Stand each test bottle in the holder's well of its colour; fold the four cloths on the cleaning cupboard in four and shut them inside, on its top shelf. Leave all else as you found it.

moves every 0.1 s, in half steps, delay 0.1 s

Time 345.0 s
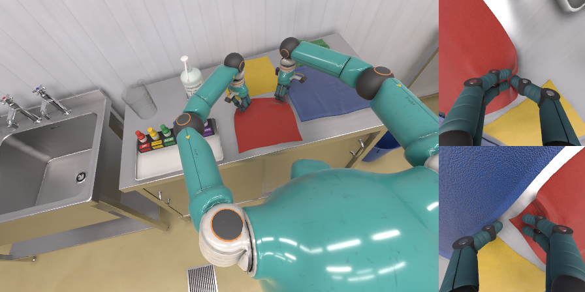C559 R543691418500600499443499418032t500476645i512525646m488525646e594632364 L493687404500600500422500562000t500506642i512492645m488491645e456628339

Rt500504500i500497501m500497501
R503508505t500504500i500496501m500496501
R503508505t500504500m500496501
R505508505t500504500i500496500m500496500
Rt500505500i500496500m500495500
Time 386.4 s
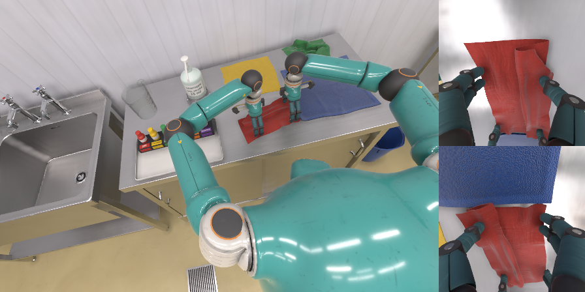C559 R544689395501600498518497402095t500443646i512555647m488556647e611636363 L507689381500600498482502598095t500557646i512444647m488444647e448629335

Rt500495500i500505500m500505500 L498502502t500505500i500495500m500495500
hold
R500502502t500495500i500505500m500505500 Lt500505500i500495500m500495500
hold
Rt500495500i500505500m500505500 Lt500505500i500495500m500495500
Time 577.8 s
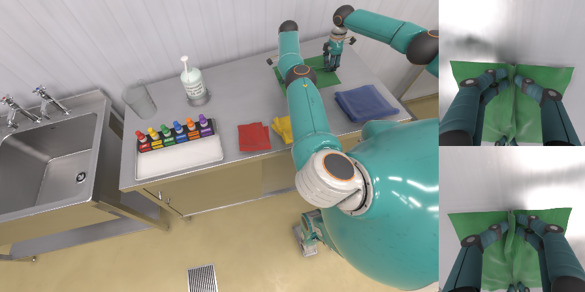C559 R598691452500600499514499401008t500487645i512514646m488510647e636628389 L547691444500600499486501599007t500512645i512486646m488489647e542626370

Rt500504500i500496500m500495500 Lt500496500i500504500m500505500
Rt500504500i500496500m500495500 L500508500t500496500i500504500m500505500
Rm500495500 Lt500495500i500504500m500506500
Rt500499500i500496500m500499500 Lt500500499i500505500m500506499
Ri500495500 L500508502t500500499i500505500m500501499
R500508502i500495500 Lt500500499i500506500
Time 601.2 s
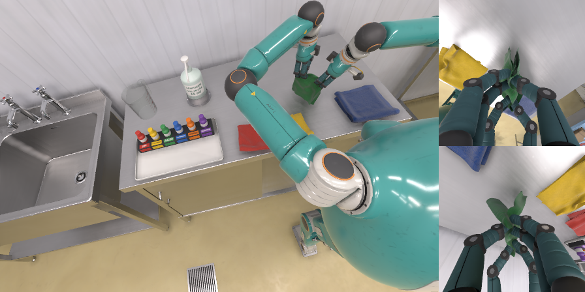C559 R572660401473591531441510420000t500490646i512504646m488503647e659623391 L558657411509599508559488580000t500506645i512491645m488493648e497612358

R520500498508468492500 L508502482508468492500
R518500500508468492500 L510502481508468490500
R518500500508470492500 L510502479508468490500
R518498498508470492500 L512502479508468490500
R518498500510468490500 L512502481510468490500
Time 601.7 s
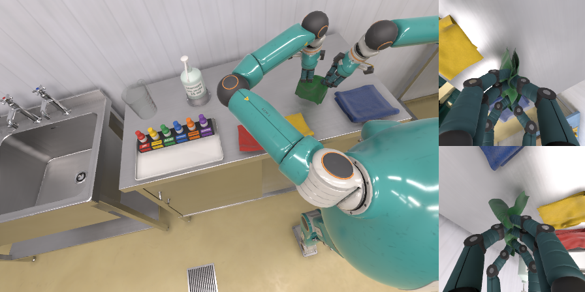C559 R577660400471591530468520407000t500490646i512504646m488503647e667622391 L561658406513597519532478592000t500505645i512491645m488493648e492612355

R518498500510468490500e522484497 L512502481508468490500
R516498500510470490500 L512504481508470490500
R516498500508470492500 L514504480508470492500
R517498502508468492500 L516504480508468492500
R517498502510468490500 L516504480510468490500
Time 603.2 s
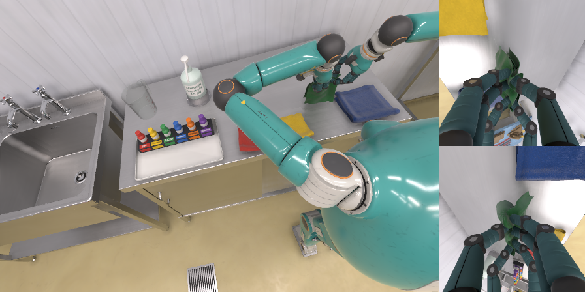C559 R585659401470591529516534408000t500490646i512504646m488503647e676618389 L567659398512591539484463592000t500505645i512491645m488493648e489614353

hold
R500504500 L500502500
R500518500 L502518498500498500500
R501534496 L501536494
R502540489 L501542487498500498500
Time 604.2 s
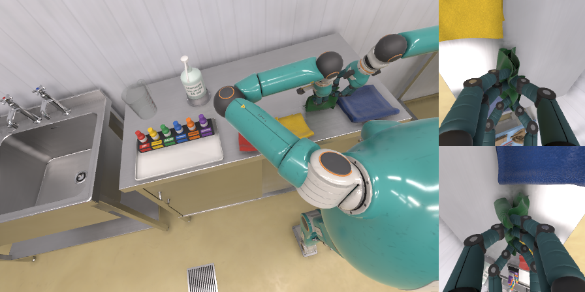C559 R586671394470592526516531406000t500490646i512504646m488503647e677624389 L568671391513593535483467593000t500505645i512491645m488493648e488620352

R505530468496500499500 L506528470
R506530470494500499500 L505528468496500499500
R505528468494500499500 L505528468494500499500
R507526468494500499500 L507528468494500499500
R507526468494500499500 L507526466494500499500
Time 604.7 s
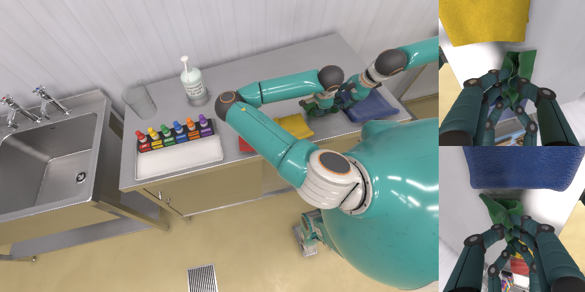C559 R587679386471593521516527405000t500490646i512504646m488503647e677629388 L570679383514594531483472594000t500505645i512491645m488493648e488625352

R507524466496500499500 L507524466494500499500
R507522466495500497500 L507524466496500499500e500510498
R506524464493500497500 L506524464496500499500
R506522464494500499500 L506520464494500499500
R507520466 L507520466494500499500
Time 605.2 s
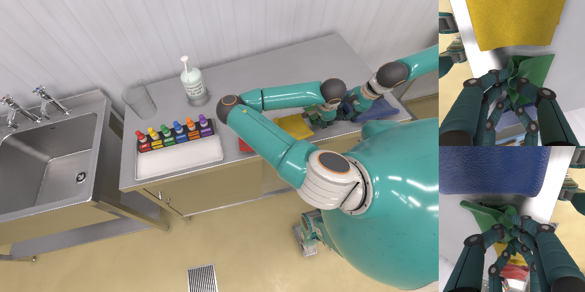C559 R589685376472595516517521404000t500490646i512504646m488503647e677634388 L572685373514595526483476596000t500505645i512491645m488493648e488629352

R505510478498500500500 L504512479
hold
R500500500
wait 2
R499500496t500511495i500492496m500492496 L501500496t500477486i500514494m500522488
R501500494t500502498i500502499m500502499 L502500491t500491493i500504498m500509494
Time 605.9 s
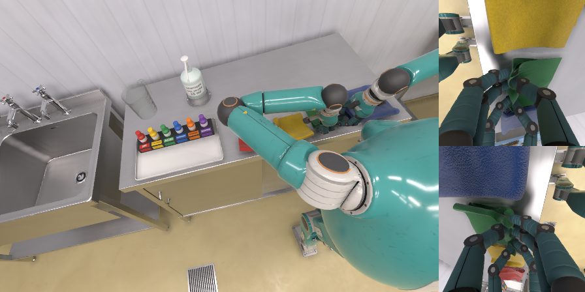C559 R590687372472595515517520403000t500490646i512504646m488503647e677636387 L572687369515596524483478596000t500505645i512491645m488493648e489631352

R502500491500500498500t500487500i500518500m500518500 L502500491t500513499i500488501m500488498
R502500489t500479500i500520500m500525500 L502500491t500526501i500479502m500482499
R502500489t500479500i500523500m500525500 L502500491500500498500t500528502i500478502m500476500
R502500491t500488500i500515500m500515500 L502500489t500518501i500486501
R502502491 L502500491t500507500i500494500m500491500
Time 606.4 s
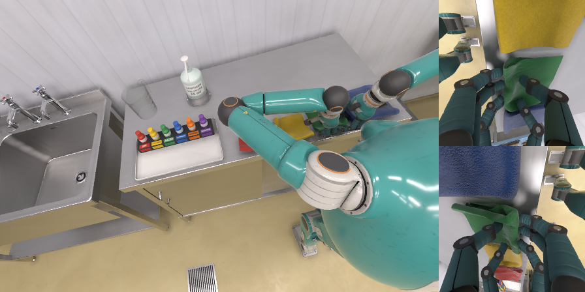C559 R590687370473595515517520403033t500473645i512522646m488524647e676636388 L573687367515596524483479596032t500526646i512475646m488478647e489632352

R500502492 L502500491t500501500i500499500
R501500494 Lt500499500
hold
hold
hold
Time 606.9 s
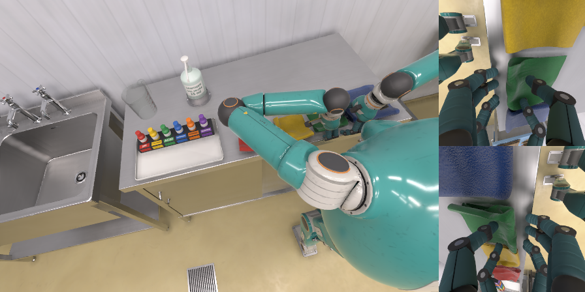C559 R590687368473595515517520403045t500468645i512531646m488530647e675636388 L573687365515596524483479596045t500532646i512469647m488470647e489632352

hold
R500472502t500498500i500502500m500503500 L498474502t500502500i500498500m500497500
R499446506 L497448505
R498438511502500502500t500498500 L496438511502500502500t500502500m500498500
R498444519504500501500 L496444517505498503500
R495448532506500501500 L495448532507498503500i500499500e498458502
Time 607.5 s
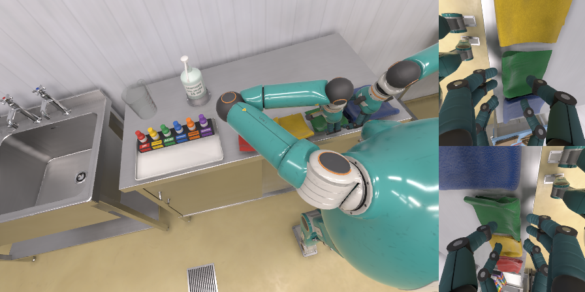C559 R590677370472595516517521404049t500466645i512532646m488533647e675630389 L572677367515596525483477596049t500533645i512468647m488467647e489626353

R493454541507500503500 L493454541506500501500e495462497
R494472528 L496472528
hold
L500500500
hold
hold
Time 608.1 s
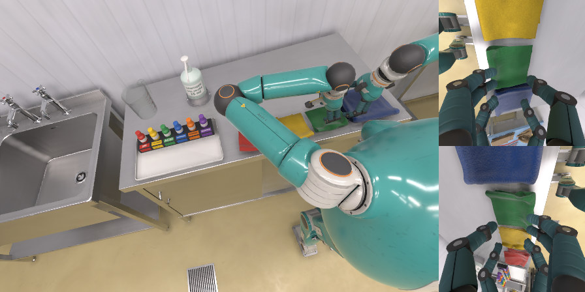C559 R589669376471594519516525404049t500466645i512532646m488533647e676624389 L571669373514595529483474595049t500534645i512467647m488467647e488619353

hold
B494501500
B484503500
B472505500
B462506500
B452508500
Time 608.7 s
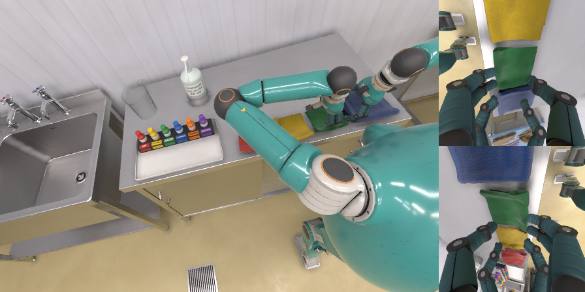C559 R589669371471594519516524404049t500466645i512532646m488533647e676624383 L571669368514595528482474595049t500534645i512467647m488467647e488619346

B445509500
B440510501
B437511501
B435511500
B435510500
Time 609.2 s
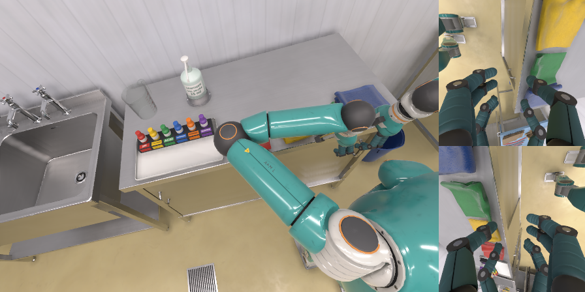C559 R589669339471594519517524404049t500466645i512532646m488533647e676624352 L572669337514595528482474595049t500534645i512467647m488467647e489619316

B438510500
B444510500
B451508500
L497502505500500500500 B460506501
B470505501
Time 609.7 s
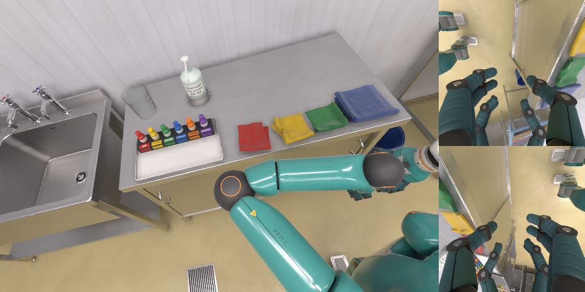C559 R590669306471594519517525405049t500466645i512532646m488533647e677624320 L572669303514595529482474595049t500534645i512467647m488467647e489619283

L501500504 B481504500
L499500504500500500500 B492502500
hold
hold
hold
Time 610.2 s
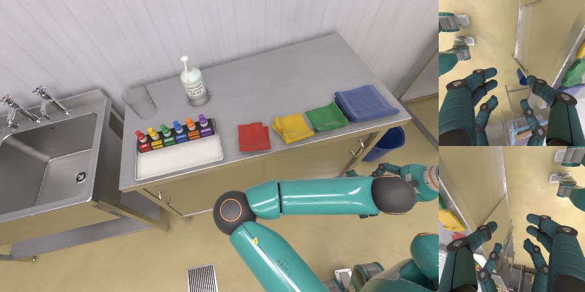C559 R589669297471594519517525405049t500466645i512532646m488533647e677624310 L572669294514595529482473595049t500534645i512467647m488467647e489619273

hold
hold
hold
hold
R500502500 L500502500
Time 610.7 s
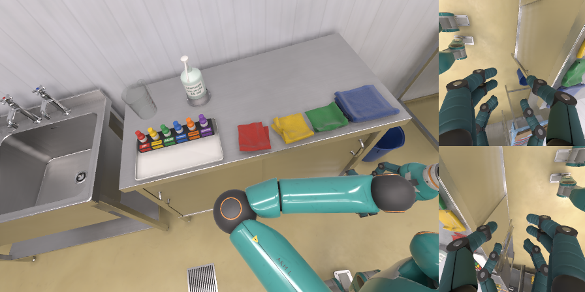C559 R590669297471594519517525405049t500466645i512532646m488533647e677624311 L572669295514595529482473595049t500534645i512467647m488467647e489619273

R500510500498500500500e497512507 L500510500498500500500e500520508
R500522500e495526515 L500522500e500540518
R500532502498500498500e489538525 L500532500498500498500e500556529
R500532502e484544530 L500532502e501560533
R500538498500500500500e483554533 L500540500500500500500e504570538
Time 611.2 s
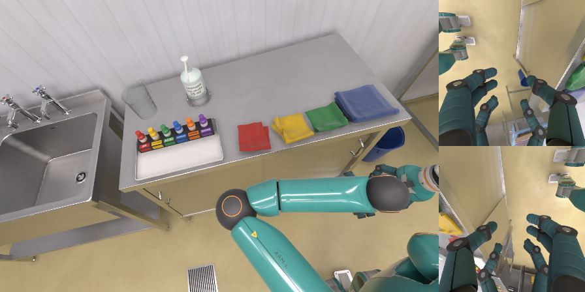C559 R590674298471594517517523404049t500466645i512532646m488533647e676629313 L572674295514595527482475595049t500534645i512467647m488467647e489626277

R500544498500500500500e484560530 L500544500e508576537
R500552500e485562526 L500550500e511590532
R500544500e487556523 L500546500e514594528
R500540500e486552521 L500550498496500501500e513590524
R500536500e486550520 L502558498494500499500e508580517
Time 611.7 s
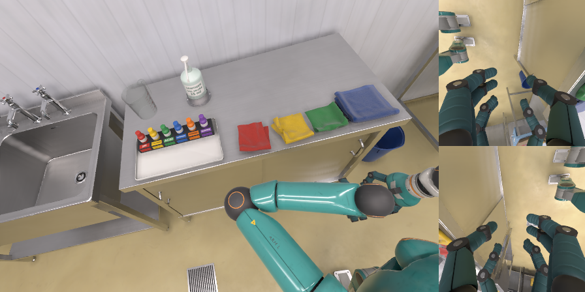C559 R590687297471594517517522404049t500466645i512532646m488533647e672645321 L572687295514595527482476595049t500534645i512467647m488467647e491650285

R500538500e485556516 L502566498491500498500e501574512
R500540500e483568514 L500568498491500498500e500572508
R500538498e480574513 L500562498491500498500e500568508
R500544498498500500500e484576510 L501560496492500500500e502566508
R500554500496500499500e491572506 L501562496492500500500e501564504
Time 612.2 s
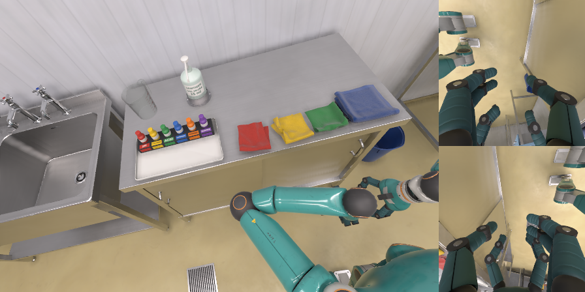C559 R590697297471594517517522404049t500466645i512532646m488533647e667662325 L572704294516597520482483597049t500534645i512467647m488467647e492670289

R500556498496500499500e497564505 L501560496494500499500e498562502
R500552498494500499500e499556504 L501554496494500499500e498556502
R502550498494500499500e499554504 L501550496494500499500e498554502
R502550498496500499500e499554504 L502548498496500499500e498552502
R500548498496500499500e497550505 L502546498496500499500e498550502
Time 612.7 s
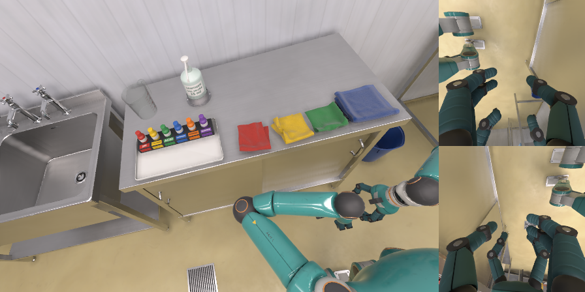C559 R590712297472595512517518403049t500466645i512532646m488533647e666680326 L572720292516598513482490598049t500534645i512467647m488467647e492687290

R500550498496500499500e498552502 L501550496496500499500e498552500
R500548500496500499500e500552502 L499548496496500499500e498550500
R502546498496500499500e498550502 L500546498496500499500e498548502
R502548498496500499500e499550504 L502546498496500499500e498550502
R500548500496500499500e500550502 L502548498496500499500e500550502
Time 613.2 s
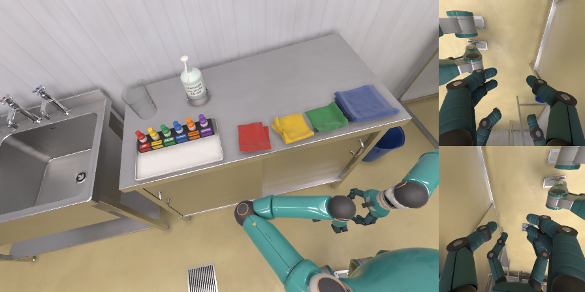C559 R590725296473596508517513402049t500466645i512532646m488533647e666694327 L573733291517598509482494598049t500534645i512467647m488467647e492700290

R500546500496500499500e500548502 L500546498496500499500e498548502
R500544500496500499500e499548504 L500546498496500499500e498548502
R500548500496500499500e499552504 L500548498496500499500e498550502
R500550500496500499500e501554504 L500550500496500499500e500552502
R500550500496500499500e501552504 L500550500496500499500e501552504
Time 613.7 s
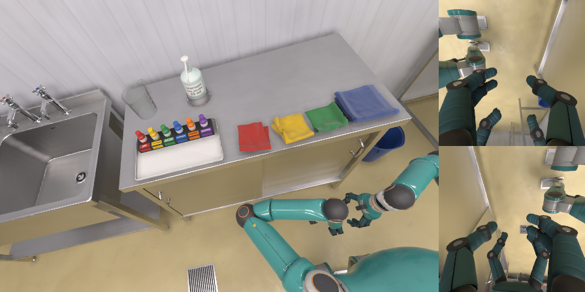C559 R590738296474596504517509402049t500466645i512532646m488533647e666707328 L573745291518598505482498598049t500534645i512467647m488467647e491714291

R500550500496500499500e499554504 L500550500494500499500e501552504
R500552500494500499500e501554504 L500550500e499552504
R498550502e499552506 L500548500496500499500e499552506
R500544502496500499500e496550509 L500544500496500499500e502550510
R500536500e492544510 L500536500e503544512
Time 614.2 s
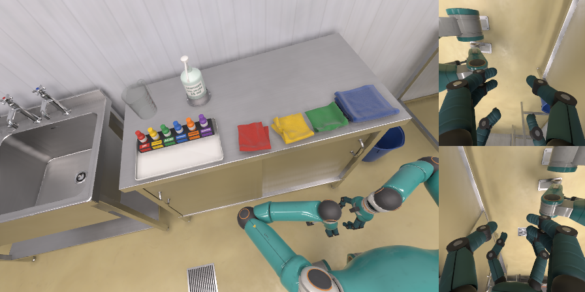C559 R590752296474597500517505402049t500466645i512532646m488533647e666722330 L573759291519598501482503598049t500534645i512467647m488467647e491728292

R500524500498500500500e493530508 L500524500498500500500e502530508
R500514500e498516502 L500514500e500516502
hold
hold
hold
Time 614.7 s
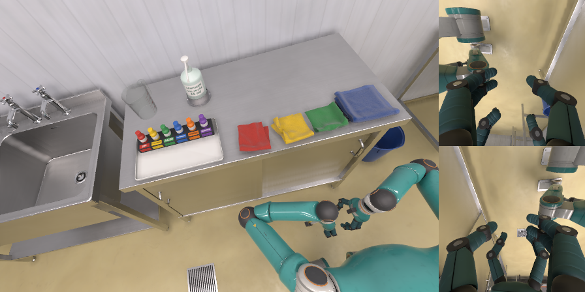C559 R590757296474597499517503402049t500466645i512532646m488533647e665729331 L573764291519598499482504598049t500534645i512467647m488467647e492735294

hold
hold
R520510536507508492500t500502500i500499500m500499500e530466508 L467498526504500507500e467456499
R540518571515516486500t500505499i500497500m500496499e552452505 L436494553509500514500e446432489
R547520582519518484500t500502500i500499500m500498500 L426488563512500518500
R543522576521518483500t500505499i500496499m500495499 L431486558513500520500
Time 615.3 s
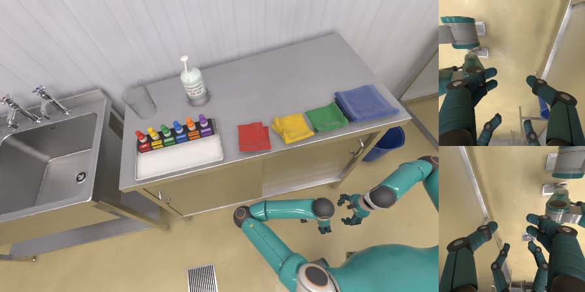C559 R594759303479598505512508401047t500468645i512532646m488532646e671723332 L566764296514599502481500598049t500534645i512467647m488467647e486727293

R538522571521518483500t500499500i500499500m500500501e522480499 L438486553513500520500e470444492
R533520566519518485500t500503500i500497500m500497500e517466504 L447484547512500518500e474440495
R526518560518520496500t500503501i500496501m500496501e526474498 L455480539513500513500
R522518554518524506500m500495500 L464478532512500508500
R519518549517524513500t500504500i500496500m500495500 L472474529511500504500
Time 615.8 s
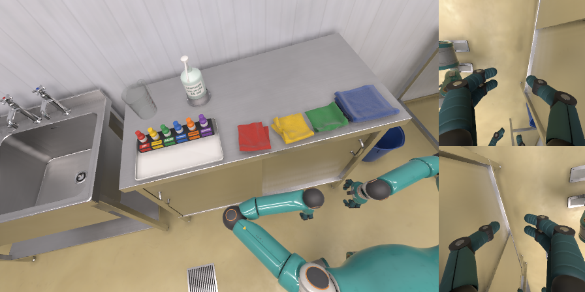C559 R605764323494597525497524403039t500472645i512528646m488528647e679717331 L550760310498599514483486597049t500534645i512467647m488467647e478714290

R515518548518524515500m500498499 L473468528513500503500
R510520547518524515500t500509498i500494499m500493499 L477464526513500503500
R508520545518524515500t500502500i500498500m500498500 L479462525513500503500
R508518543518524517500t500506498i500495499m500494499 L481460525513500501500
R507518539516524517500t500497501i500501501m500502501 L483460524513500501500
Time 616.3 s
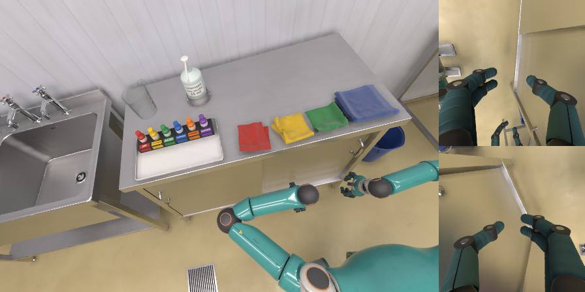C559 R608769336490590542471538412026t500479644i512522646m488521646e687720326 L543751318495597526483474595049t500534645i512467647m488467647e474708286

R508516537516524517500 L484460522511500504500
R510514535518524515500 L486458520511500504500
R513510530518524515500i500501500 L487460517513500501500
R512506528518524517500 L487462517513500501500
R518504525516522519500 L489464515511500502500
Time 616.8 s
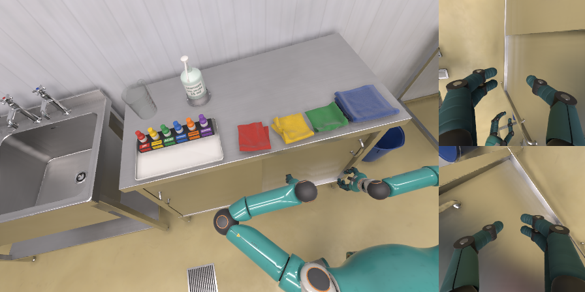C559 R611773347489581558447544428029t500476645i512523647m488523647e692726322 L539739324494593536484463592049t500534645i512467647m488467647e472702284

R521502520517518521500 L488466513509500502500e494476491
R520500518517516523500 L488470511509500502500
R522498516519516522500 L488472511509500502500
R523498513517518523500 L490472510509500502500
R525498511517518523500 L490472510508500500500
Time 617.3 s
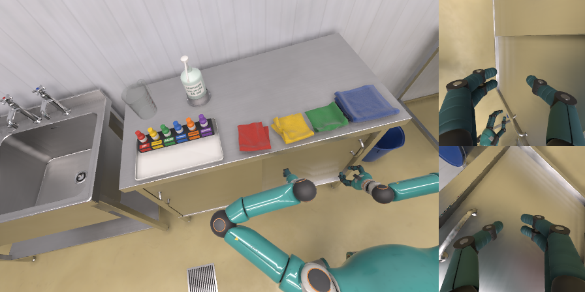C559 R616773353486567573427543447030t500476645i512523647m488523647e699729316 L535730328492589544485455588049t500534645i512467647m488467647e470697282

R525498511517516523500 L492472508506500501500
R524496509517516523500 L492472508507500503500
R524494509517516523500 L492470508509500502500
R524494507519518520500 L492468508509500502500
R524494507519518520500 L493464506509500502500
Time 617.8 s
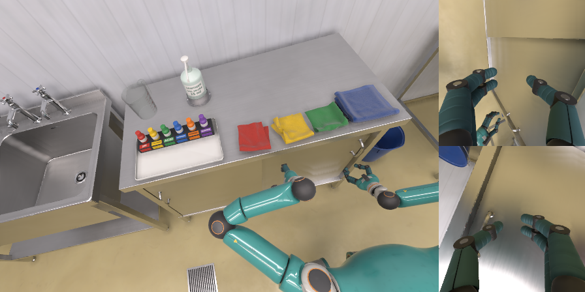C559 R623772356486551585412532466030t500476645i512523647m488523647e706733308 L533722331491586551485448584049t500534645i512467647m488467647e469694280

R524494505517516523500e512512481 L493460506508500500500
R525490503517514523500 L493454506511500502500
R525488501519512522500 L493448504513500503500
R525480501522510524500 L492440502515500503500e500468490
R526474498524508523500 L492430500517500502500e498452480
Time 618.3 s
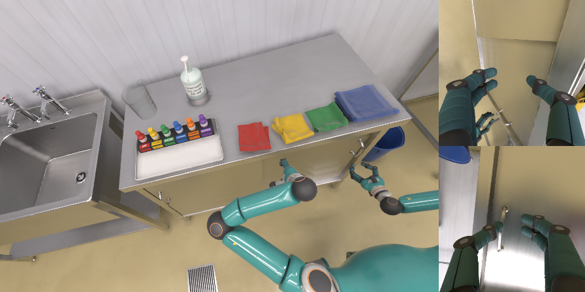C559 R630769357490533594403517484030t500476645i512523647m488523647e709736302 L531710333490580559487440579049t500534645i512467647m488467647e469689279

R527468494524506523500 L491420498517500502500e498454480
R527468494521506522500 L491422496515500503500e501464487
R518480496513504513500 L495454497509500502500e503480495
L498482498e502494500
hold
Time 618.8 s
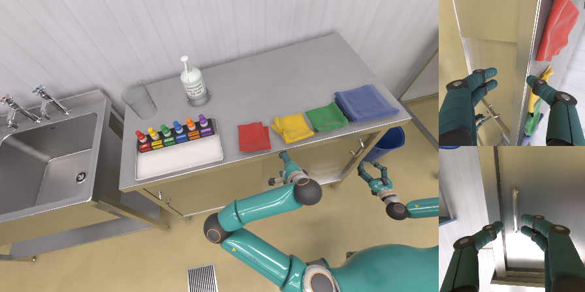C559 R636761356491513599400500491030t500476645i512523647m488523647e714735296 L529692332489571569488430570049t500534645i512467647m488467647e469679276

hold
hold
hold
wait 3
R502500502
hold
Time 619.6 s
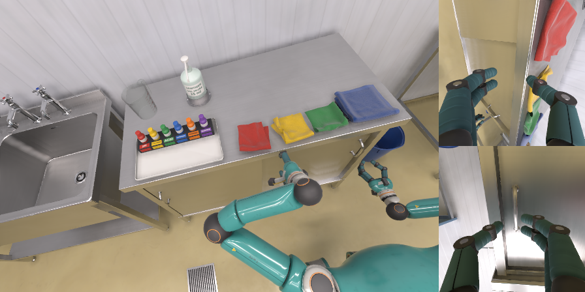C559 R636761356491513599400500491030t500476645i512523647m488523647e714736296 L529691332488571569488430570049t500534645i512467647m488467647e469680276

hold
hold
R496502517
R492504537502498500500
R490504545
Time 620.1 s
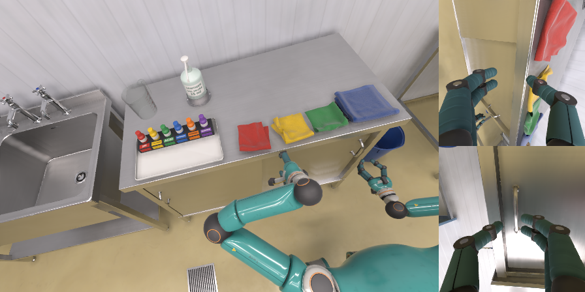C559 R636761359491512599400500491030t500476645i512523647m488523647e714736297 L529691332488571569488430570049t500534645i512467647m488467647e469680276

R491504545502498502500
R491504543502496502500e491492514
R490504539
R495502524
R498502509
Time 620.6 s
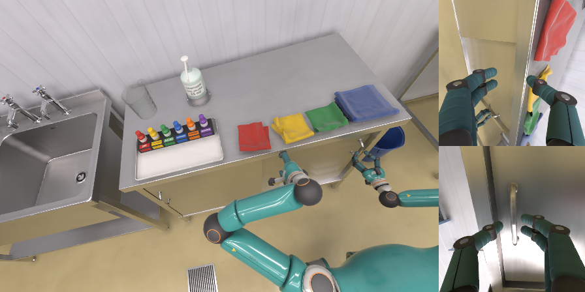C559 R634762370489510599401500489030t500476645i512523647m488523647e711735300 L529691332488571569488430570049t500534645i512467647m488467647e469679276

hold
hold
Rt500504500i500496500m500495500
Rt500505500i500495500m500494500
Rt500505500i500495500
Rt500505500i500495500m500494500
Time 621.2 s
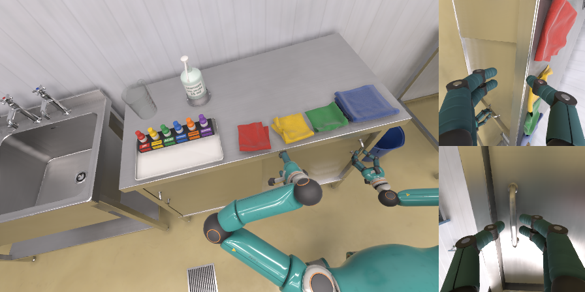C559 R634762370489511599401500489022t500480645i512520647m488519647e711735301 L529691332488571569488430570049t500534645i512467647m488467647e468679275

Rt500505500i500495500m500494500
Rt500505500i500495500m500494500
Rt500505500i500495500m500499499
Rt500505500i500495500
Rt500505500i500500499m500500499
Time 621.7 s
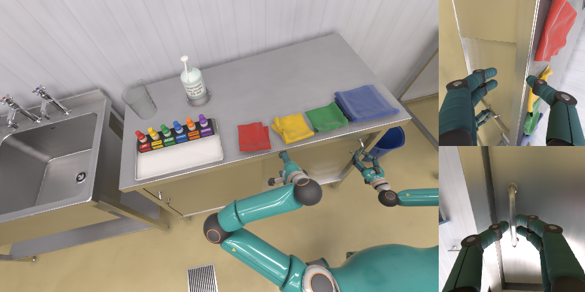C559 R634762370489511599401500489010t500487645i512514647m488515647e711735301 L529691332488571569488430570049t500534645i512467647m488467647e468679275

Rt500505500i500500499
Rt500506497i500493497m500494498
Rt500511494i500486495m500488496
Rt500517490i500481493m500483493
Rt500516491
Rm500485494
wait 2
R496498499
R485498495500498500500
R476498493
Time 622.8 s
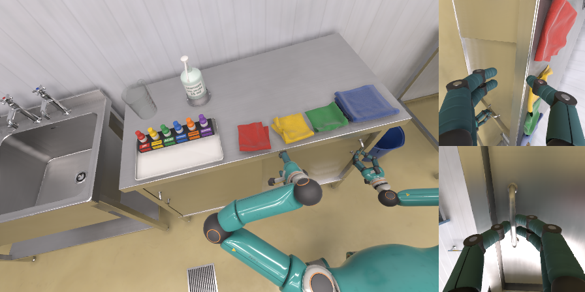C559 R633762370489511599401500489006t500490645i512512646m488513646e711735301 L529691332488571569488430570049t500534645i512467647m488467647e468679275

R468498493500496500500 L500500500
R463498492
R463498492500496500500
R465498491
R465498491502496502500
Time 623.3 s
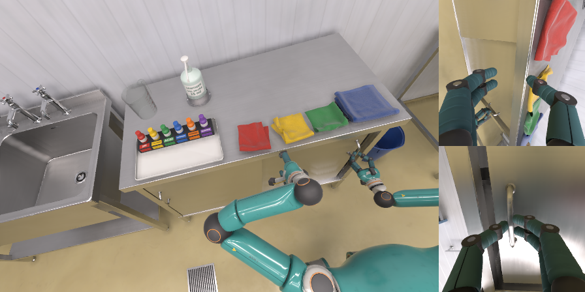C559 R628762369488511599401501488005t500487645i512509646m488510645e707739302 L529691332488571569488430570049t500534645i512467647m488467647e469679276

R463498492500494502500
R463498492
R464498494500496500500
R466498493
R470498494500496500500
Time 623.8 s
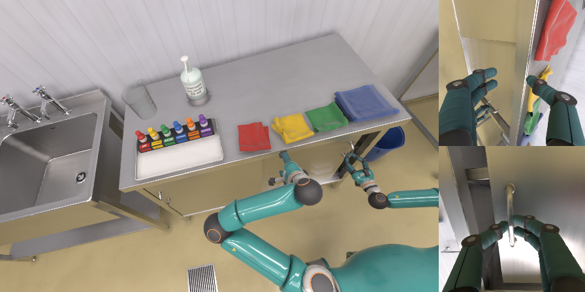C559 R621762368486511598401500486005t500487645i512509646m488510645e702744304 L529691332488571569488430570049t500534645i512467647m488467647e469679276

hold
hold
hold
R487498497
R466498493500496502500
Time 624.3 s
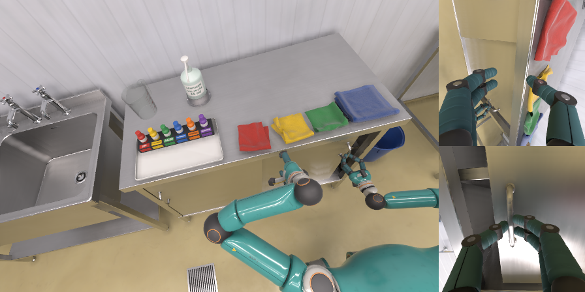C559 R618762368486511598401501485005t500487645i512509646m488509645e700746304 L529691332488571569488430570049t500534645i512467647m488467647e469679276

R440498489500494502500
R427498485
R427498485500494500500
R427498485
R427498485500494502500
